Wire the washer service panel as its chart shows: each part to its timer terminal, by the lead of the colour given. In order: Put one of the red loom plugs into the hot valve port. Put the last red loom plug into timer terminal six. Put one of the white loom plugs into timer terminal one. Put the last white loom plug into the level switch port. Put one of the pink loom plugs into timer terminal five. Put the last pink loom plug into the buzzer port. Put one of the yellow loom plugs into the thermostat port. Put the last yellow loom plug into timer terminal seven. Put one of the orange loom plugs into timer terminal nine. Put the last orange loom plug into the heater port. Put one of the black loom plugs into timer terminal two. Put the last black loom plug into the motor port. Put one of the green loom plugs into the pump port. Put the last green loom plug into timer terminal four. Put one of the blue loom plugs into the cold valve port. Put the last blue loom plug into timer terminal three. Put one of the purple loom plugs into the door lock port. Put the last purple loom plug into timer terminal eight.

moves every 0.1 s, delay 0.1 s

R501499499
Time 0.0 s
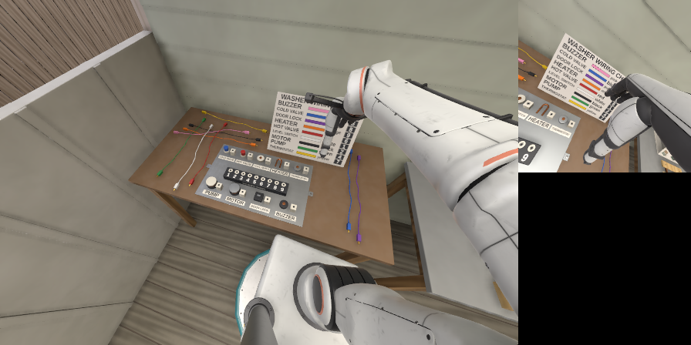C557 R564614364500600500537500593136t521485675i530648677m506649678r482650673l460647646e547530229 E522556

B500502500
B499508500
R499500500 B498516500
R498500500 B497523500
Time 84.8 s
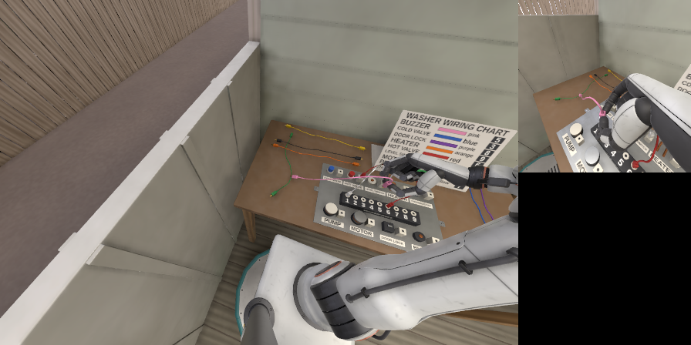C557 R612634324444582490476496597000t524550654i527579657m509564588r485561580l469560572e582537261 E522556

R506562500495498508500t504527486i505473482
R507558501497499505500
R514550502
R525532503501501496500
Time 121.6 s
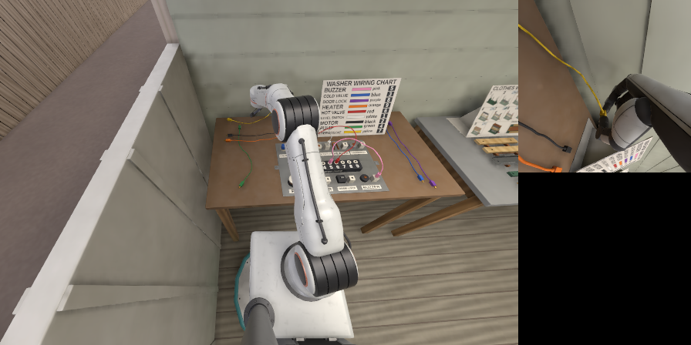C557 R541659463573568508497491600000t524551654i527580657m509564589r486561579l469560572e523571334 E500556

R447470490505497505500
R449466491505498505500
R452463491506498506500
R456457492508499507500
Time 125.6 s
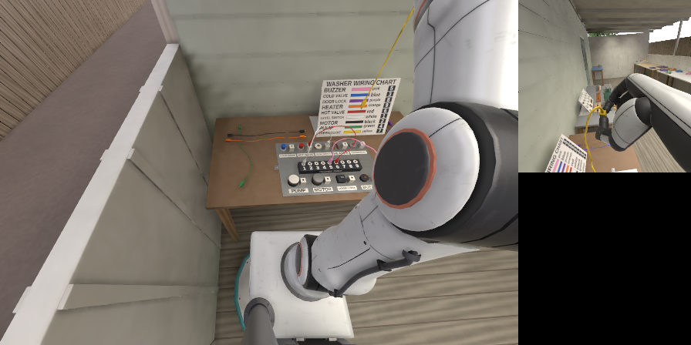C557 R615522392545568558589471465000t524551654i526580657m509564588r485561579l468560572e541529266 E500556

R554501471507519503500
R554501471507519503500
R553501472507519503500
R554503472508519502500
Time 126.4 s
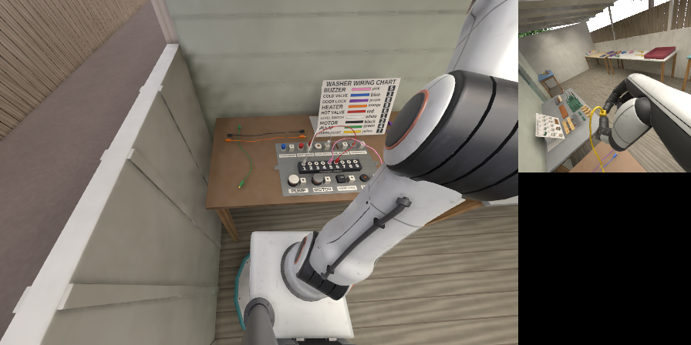C557 R660524367565562544561491421000t524551654i526580657m509564588r485561579l468560572e550531279 E500556

R548529476503517503500
R543537479502515503500
R536545483501514504500
R528552487499513505500
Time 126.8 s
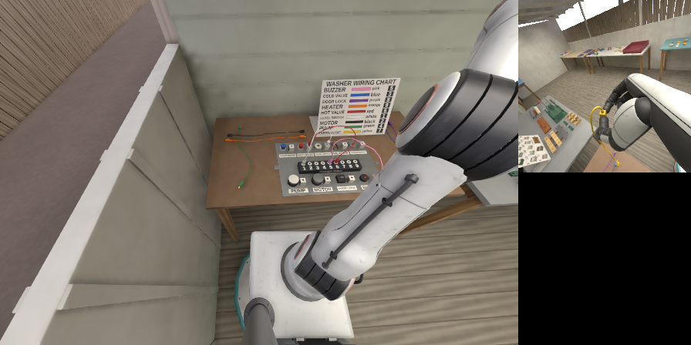C557 R681537356571563532541500409000t524551654i526580657m509564588r485561579l468560572e560535287 E500556

R521556491498511506500
R514559495497509506500
R508560497496508507500t505523487i504477485
R503560500496507507500t505526485i505475483
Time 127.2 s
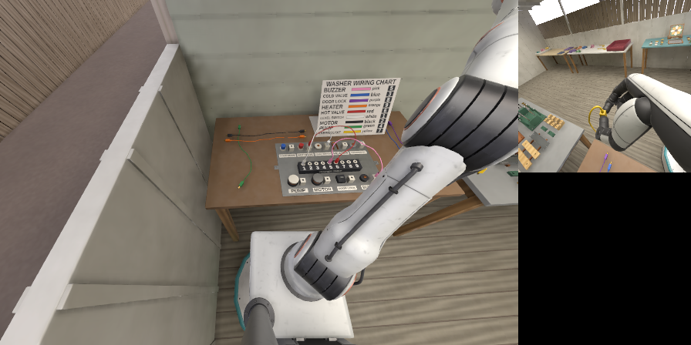C557 R692565351569570517524500403000t524551654i526580657m509564588r485561579l468560572e568540294 E500556

R500560502496507506500t505523487i504477485
R497559506496506506500t505526485i505475483
R494559509496505506500t505524487i505477485
R491559512496504506500t505525486i505476485
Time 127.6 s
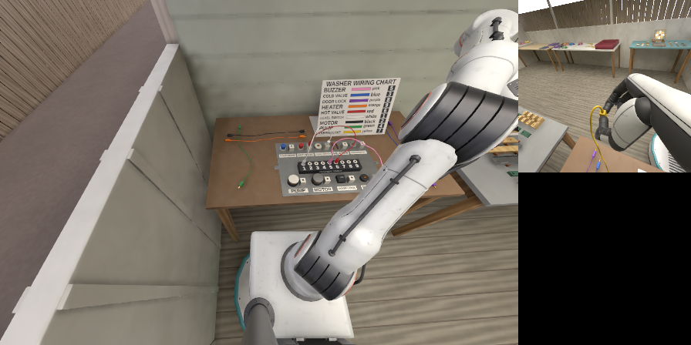C557 R691592352563577506514496401000t525551654i526580657m509564588r485561579l468560572e574546301 E500556

R489557516496503505500t503521489i504480488r500501499
R485554522497502504500t503517491i504484490m500501498r500501498l500500499
R483547523498501503500t502513494i502487493
R488528515499500502500t502515493i500484491m500501500l501500500
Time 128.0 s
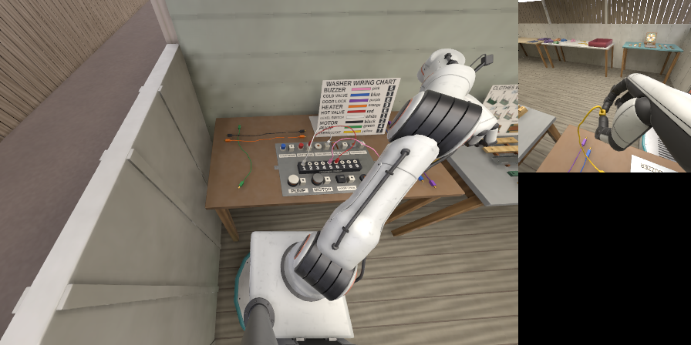C557 R687615359559581499510491401000t526551654i529580657m509564588r485562578l468560571e578555310 E500556

R495508504t503518491i500482489m500500501r500500501l501500501
Rt504521489i504480488m500499502
Rm500499501
R499498499t503517491i504484491m500500499r500501499l500500499
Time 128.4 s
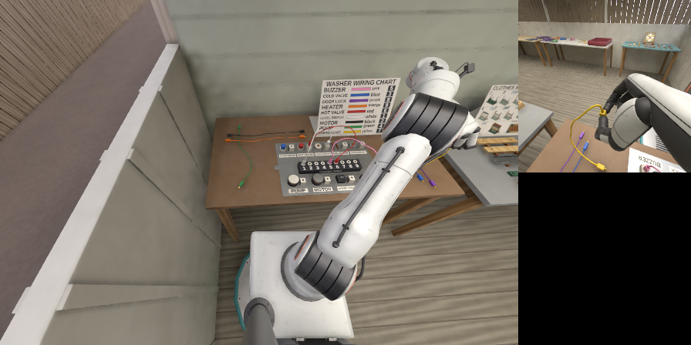C557 R684623363557582498510491401000t526551654i526580657m509564588r486562579l468560572e579558314 E500556

Rt502512494i502488494
R498497499r500500499l501500500
Rm500500501r500499500
R498498498
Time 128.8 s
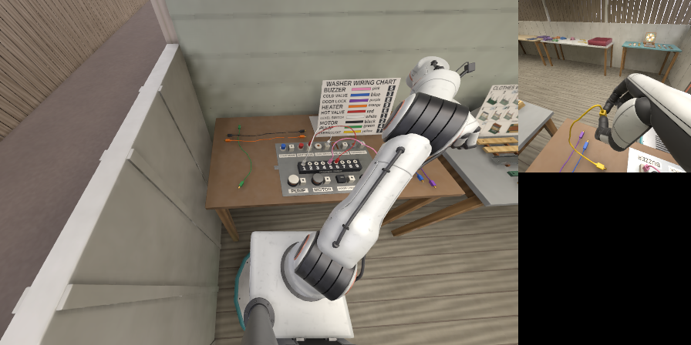C557 R684622363557582498510491401001t525550654i526580657m509565587r486562578l468560571e578558314 E500556

hold
hold
hold
hold
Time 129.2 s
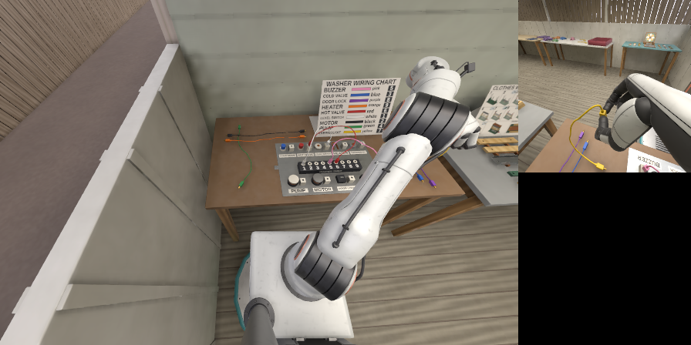C557 R684622362557582498510491401001t525550654i526580657m509565588r486561578l468560571e578557314 E500556

hold
R488516515499499500500
R476533532
R469537542499498500500t502515493i503486492r499500501l501500501
R468531544500497500500t502513494i503488493
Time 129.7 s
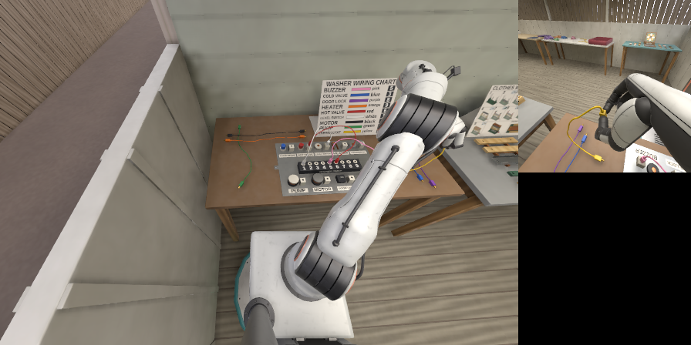C557 R679629369557582498511490401001t526550654i526580657m509565588r486561578l468560571e578562318 E500556

R467526544502497499500t502516492i503485491
R466525545503496498500t503519490i503482489
R467525545504496498500t503521489i504480488
R469527545505497498500t503524487i504478486
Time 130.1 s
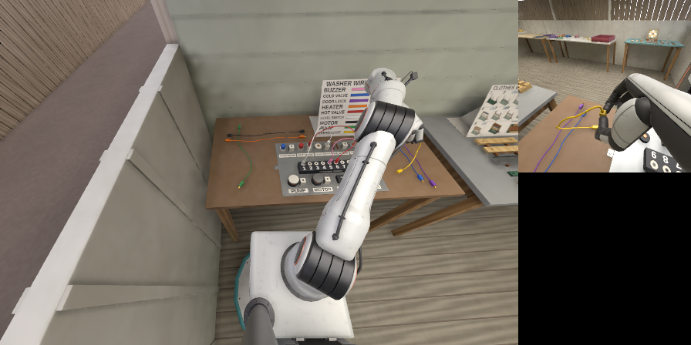C557 R665642389559581501515490402000t526551654i526580657m509565588r485562580l469560572e573573330 E500556

R470530545506497498500t504526485i505475484
R473532543506497498500
R477535534505497499500
R482536522504498499500
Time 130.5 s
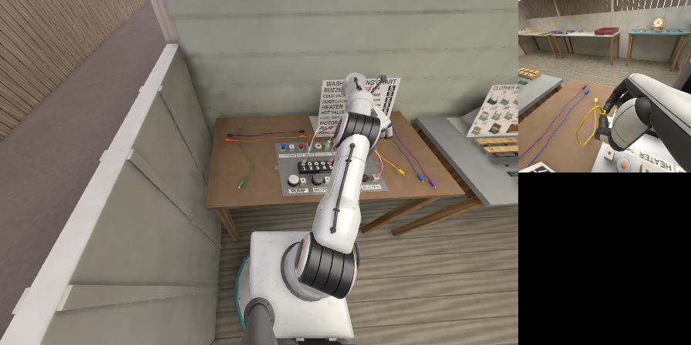C557 R652655409561579508518497402000t526551654i526580657m509565588r485562580l469560572e568589340 E500556

R488535511
R491533504
R496520501
R498505500
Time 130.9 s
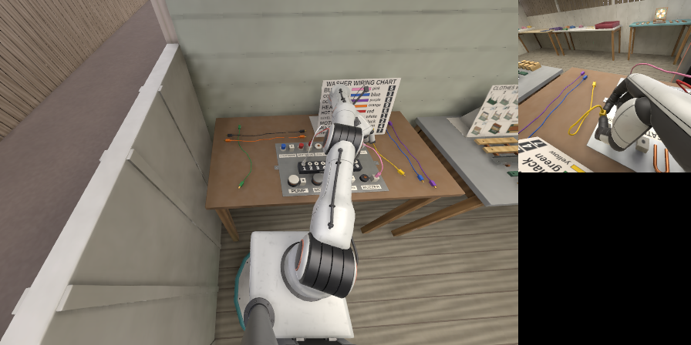C557 R646671415562577511519499402000t526551654i526580657m509565588r485562580l469560572e565601344 E500556

hold
Rt503523488i505479487r500500499
Rt502519490i504483489m500501498r500501497l500501498
Rt502514493i503486492
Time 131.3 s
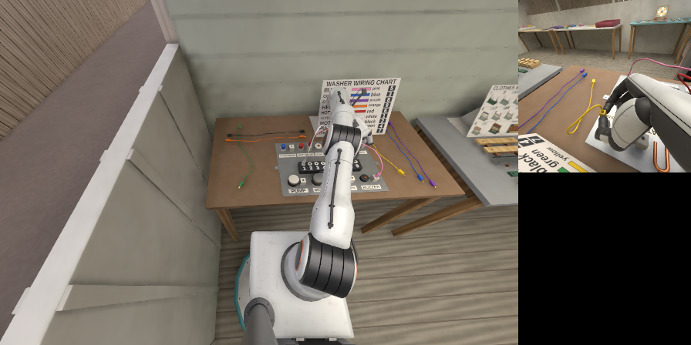C557 R645673416562578512519500402000t526551654i526580657m509565588r485562580l469560572e565601344 E500556

R501500498t501512494i502489494m500500499r500501499l500500499
Rm500499501r500500501l501499501
hold
hold
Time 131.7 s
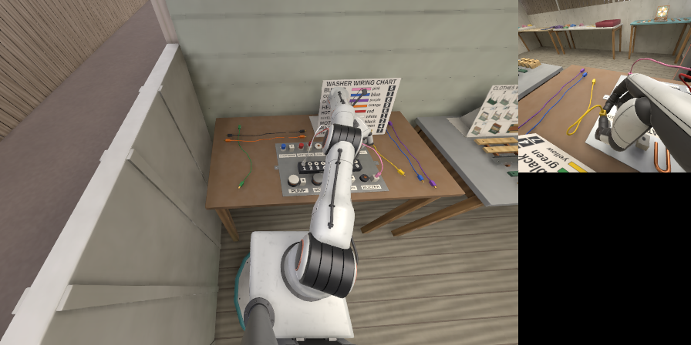C557 R646673416562578512520500402001t525550654i526580657m509565587r486562578l468560570e565601344 E500556

R500502499499500500500
R500505500497500500500
R500506500t502513494i503487493m500500501r500499500l501500501
R499504499t501512495i502489494
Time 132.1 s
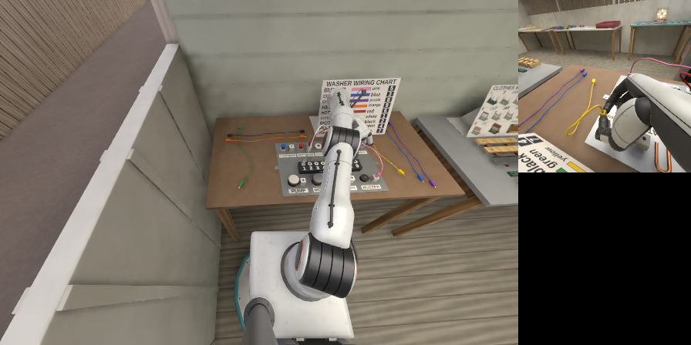C557 R646675416561578510520498402000t525550654i526580657m509564588r486562579l468560571e566605345 E500556

R500503498
R500504498
R500503499
Rt502515493i503486492
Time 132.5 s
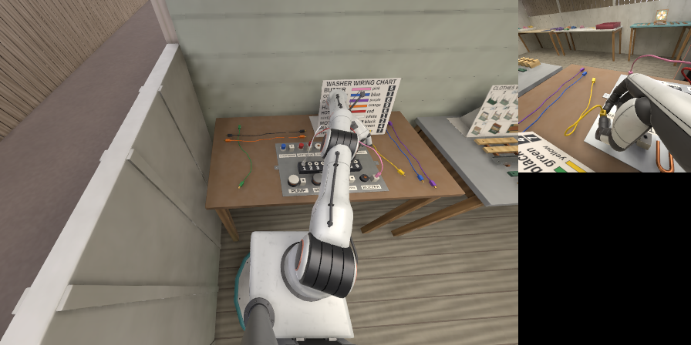C557 R646677416562578510520497402001t525550654i526580657m509564588r486561579l469560572e566607345 E500556

Rt503517491i504484490
Rt503520490i504481489
Rt503523488i502479487
Rt503525487i501477485
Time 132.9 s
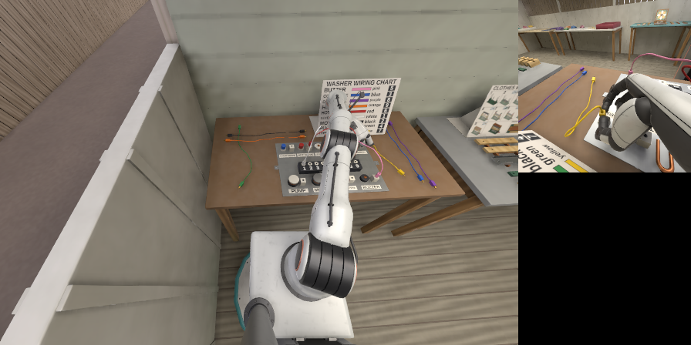C557 R646677416562578510520497402000t525551654i530579657m509564588r486561579l469560572e566608345 E500556

Rt505526485i505476484
R499500498
hold
hold
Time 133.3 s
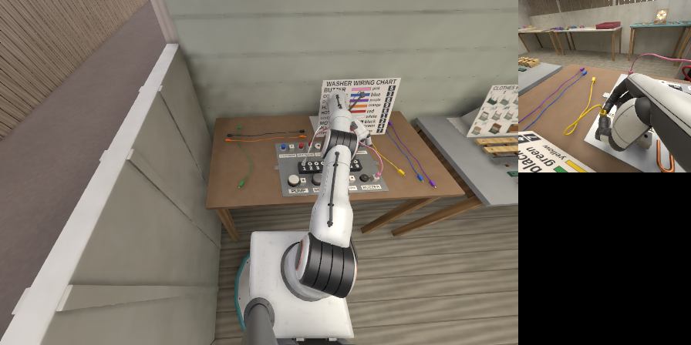C557 R646677416562578510520497402000t525550654i526580657m509564588r486561579l469560572e566607345 E500556

R500503499
R500507500
R500509500
R500510500
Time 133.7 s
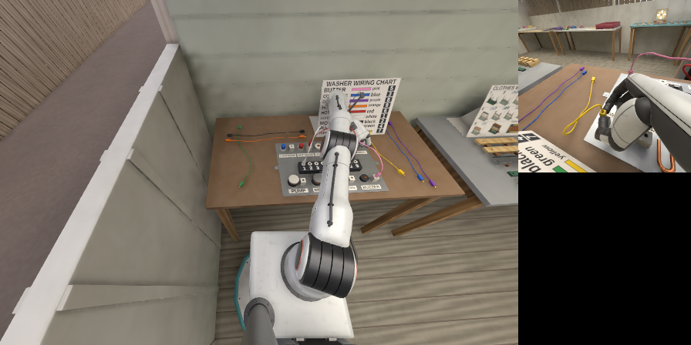C557 R646678416562578510519497402000t526550654i526580657m509564588r486561579l469560572e566609345 E500556

R500509500
R501508500
Rt502526486i505475484
hold
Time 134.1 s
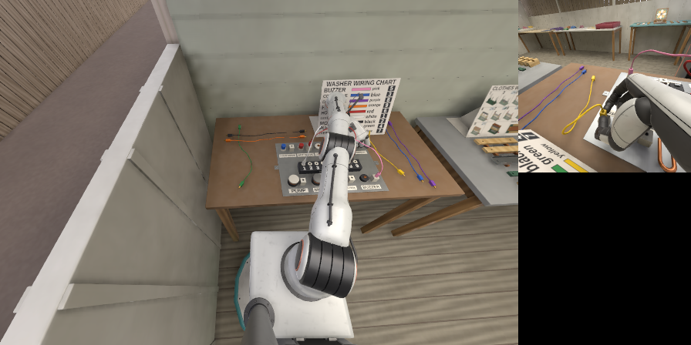C557 R646679417562578510519497402000t526551654i526580656m509564588r486561579l469560572e566611346 E500556

hold
R501507500
R501507500500499501500
hold
hold
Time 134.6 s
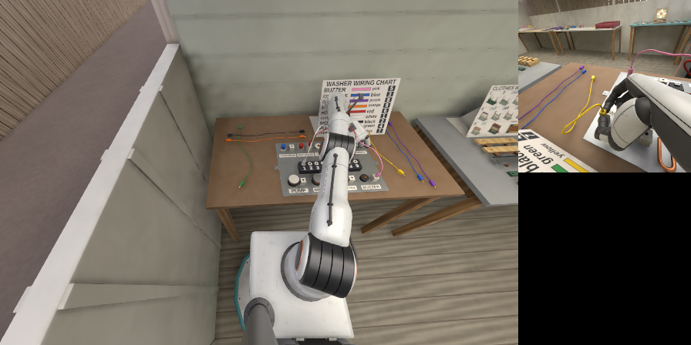C557 R646679417562578511520498402000t527551654i527581656m509564588r486561579l469560572e566611346 E500556

R500503499
R500500499
R500498499
hold
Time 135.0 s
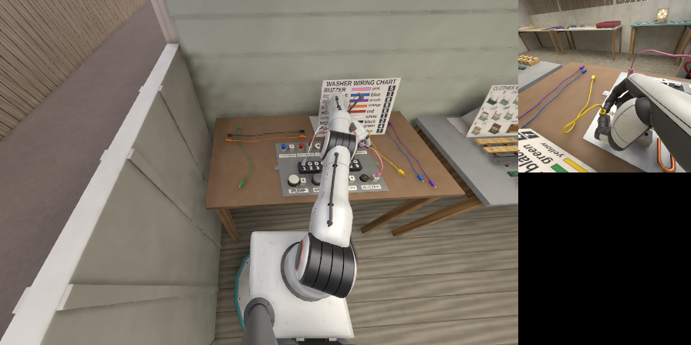C557 R646679416561578511520498402000t527551654i527580656m509564588r486561579l469560572e566609345 E500556

R500498499
hold
hold
Rt501513494i502486493
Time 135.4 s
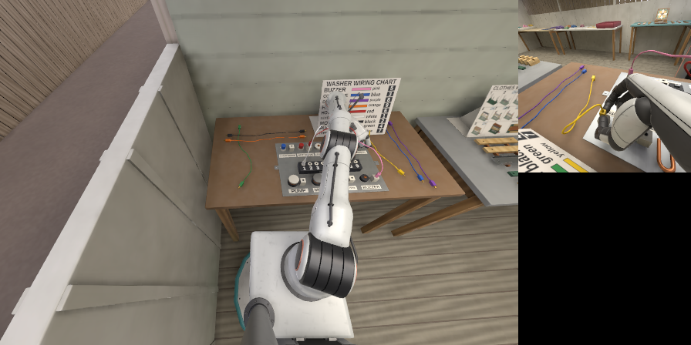C557 R646679416561578511520497402000t526551654i527580656m509564588r486561579l469560572e566608345 E500556

Rt501500500i500499500l500500501
Rt500499500i500501500l500500501
Rt500498500i500502500l501500500
Rt500498500i500502500l501500500
Rt501497500i500502500
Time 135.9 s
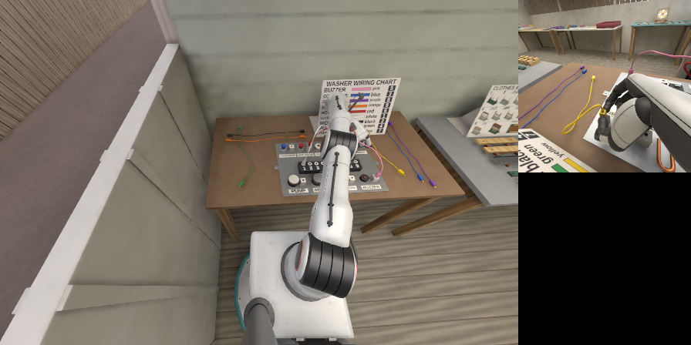C557 R646679416561578511520498402003t526549655i527582657m509564588r486561579l468560572e566608345 E500556

Rt500492500i499509499m500498506r500498505l501497503
Rt498488500i498513499m500499508l500498504
Rt498491501i498510500m500499508r500498510l501498508
Rt498496500m499500509r500498507l501499505
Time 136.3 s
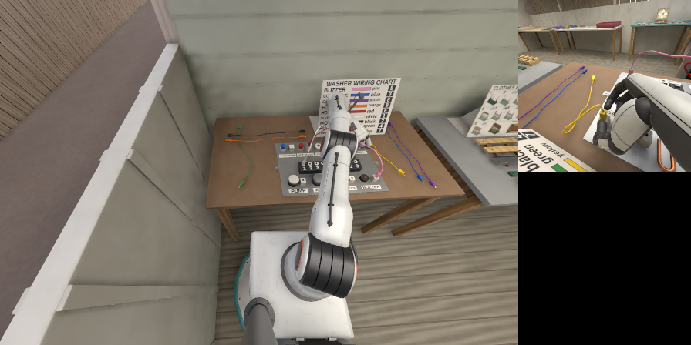C557 R646679416561578511520497402019t525539654i525594656m509563595r486559584l468557576e566608345 E500556

Ri499501500m499499508r500500505
Rm500499506r500500503l501500502
Rr500500503l501500502
Rl500500502
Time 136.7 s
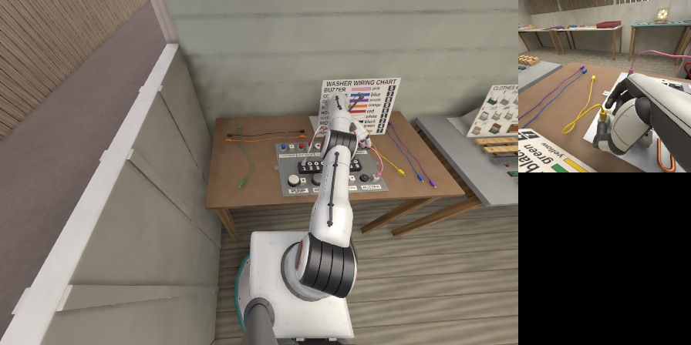C557 R646679416561578511520497402021t524537654i524596656m509562605r486558591l469556581e566608345 E500556

Rr500499502l500500502
Rl500500502
hold
Rl501499501
hold
R496495497499500500500
R490487494498499500500
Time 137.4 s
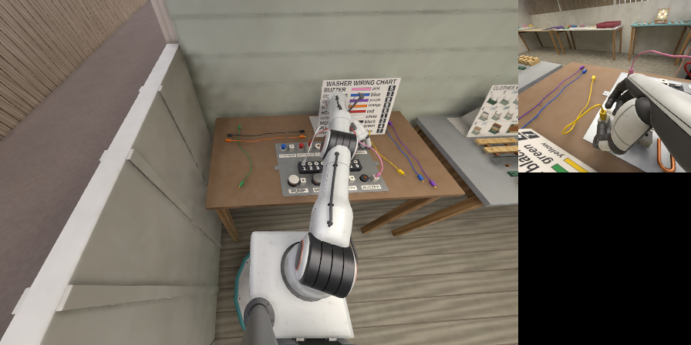C557 R646679416561578511520497402021t524537654i524596656m509561605r486557594l470555584e566608345 E500556

R486475491
R486465486499500501500
R491456481499499501500
R498451477498497502500
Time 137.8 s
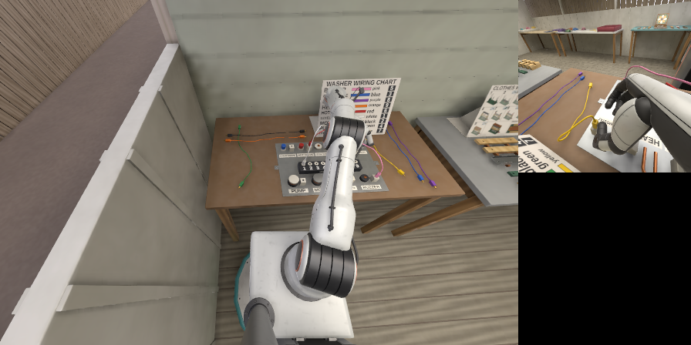C557 R641670413561579510522496402021t524537654i524596656m509561605r486557594l470555584e563593342 E500556

R506456475493493505500
R514467474487487508500
R520480475483484509500
R523490477482483510500
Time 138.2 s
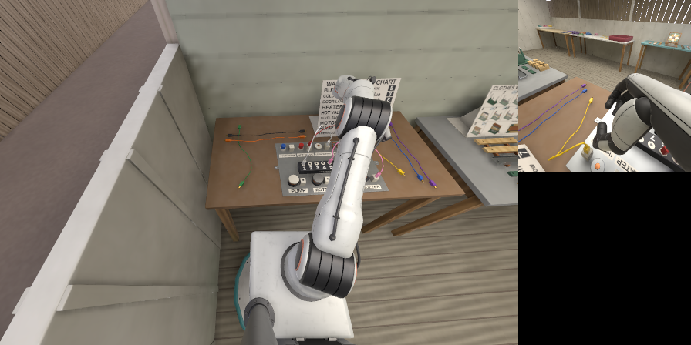C557 R644651401552585509538486408021t524537654i524596656m509561605r486557594l470555584e563571333 E500556

R523497480481482510500
R523501482481482509500
R522503483481483509500
R521504484482483509500
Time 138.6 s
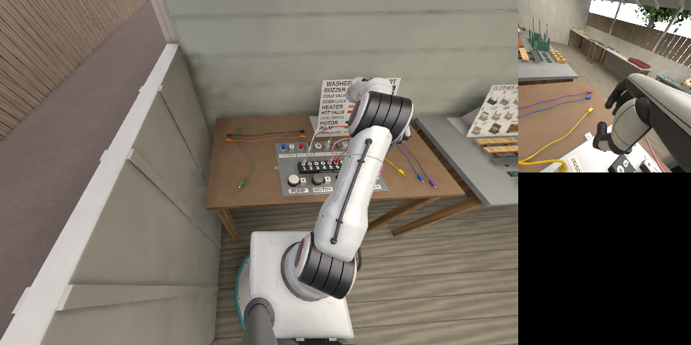C557 R653651392537593495564470430021t524537654i524596656m509561605r486557594l470555584e566564327 E500556

R520504485482482509500
R520505485482482509500
R520505486482483509500
R519506486481483508500
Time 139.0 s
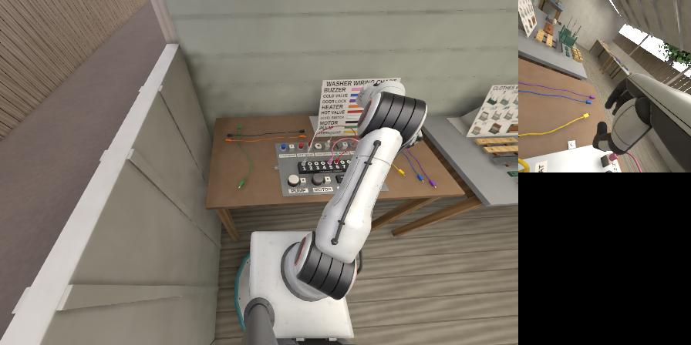C557 R662653385527593477585466459021t524537654i524596656m509561605r486557594l470555584e570563324 E500556

R519506486481482508500
R518506485481482508500
R518507485482483508500
R519508485481483508500
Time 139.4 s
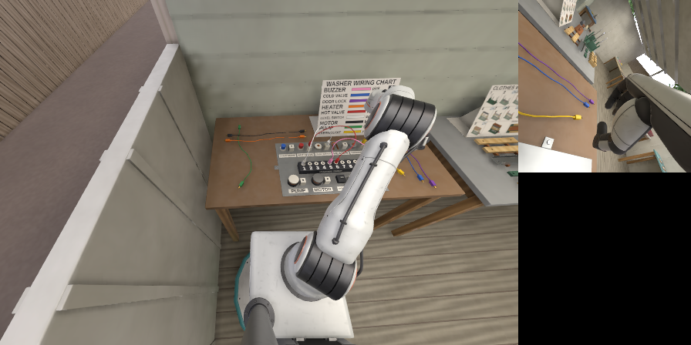C557 R670656378524587456596471494021t524537654i524596656m509561605r486557594l470555584e574564322 E500556

R520509484481483508500
R520511483481483508500
R521516482481484508500
R522523483481485508500
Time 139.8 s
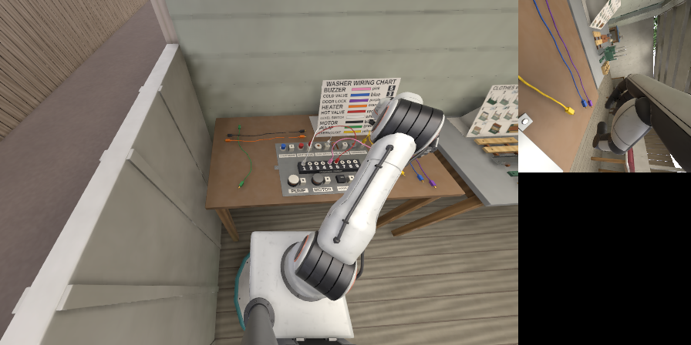C557 R680660370526574438596487526021t524537654i524596656m509561605r486557594l470555584e579566321 E500556

R516530490486488506500
R505535503494494503500
R497534510
R495529509
